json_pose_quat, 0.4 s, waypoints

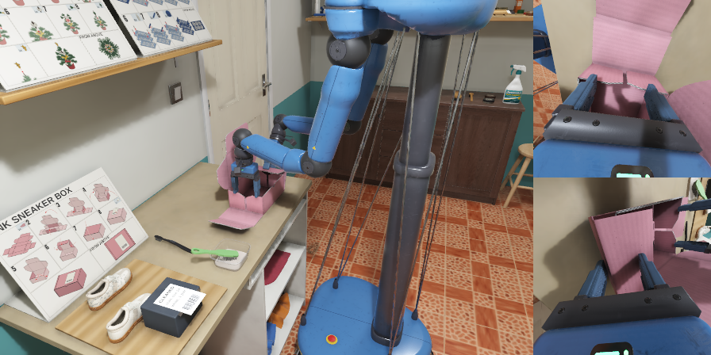R 470 -114 91, 1 66 -75, 2 75 66, 55. L 468 108 92, -1 0 -100, 100 1 -1, 83. Base. Camera -153 1226 807, 38 -80 -46, -91 -41 -3
{"right": {"position": [0.470, -0.114, 0.091], "rotation": [0.000, -0.009, -0.936, -0.351], "gripper": 0.055}, "left": {"position": [0.468, 0.108, 0.092], "rotation": [0.003, -0.702, -0.712, 0.000], "gripper": 0.083}, "base": [0.000, 0.000, 0.000]}

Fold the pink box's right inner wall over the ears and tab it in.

{"right": {"position": [0.472, -0.089, 0.087], "rotation": [0.001, -0.006, -0.973, -0.232], "gripper": 0.052}, "left": {"position": [0.468, 0.108, 0.086], "rotation": [0.004, -0.702, -0.712, 0.002]}}
